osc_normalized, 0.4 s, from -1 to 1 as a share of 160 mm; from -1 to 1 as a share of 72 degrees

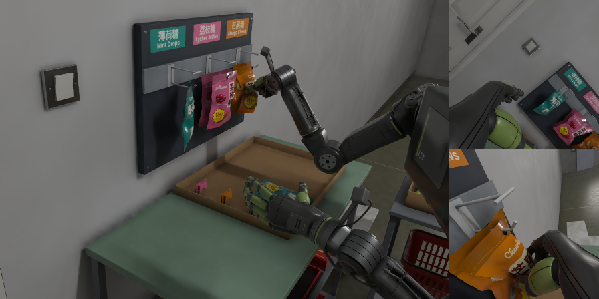R 541 -532 304, 72 -37 -58, -45 -90 2, 12, tips 15 30 125, 15 70 126, 7 44 72, -10 41 64, -22 39 57. L 458 129 290, 23 -97 2, -97 -23 -10, 96, tips 15 12 123, 21 -106 124, 4 -106 125, -13 -107 122, -28 -104 102. Base. Camera 524 874 699, 6 -91 -41, -99 -10 6

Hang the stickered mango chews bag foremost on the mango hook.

[0.000, 0.000, 0.000, 0.000, 0.000, 0.000, -0.05, 0.001, -0.215, 0.007, 0.000, 0.179, 0.006, -0.003, -0.001, 0.008, 0.000, 0.000, 0.008, -0.002, 0.000, 0.006, 0.000, 0.000, 0.000, 0.000, 0.000, 0.000, -1.00, 0.000, 0.000, 0.000, 0.000, 0.000, 0.000, 0.000, 0.000, 0.000, 0.000, 0.000, 0.000, 0.000, 0.000, 0.000, 0.000, 0.000, 0.000]
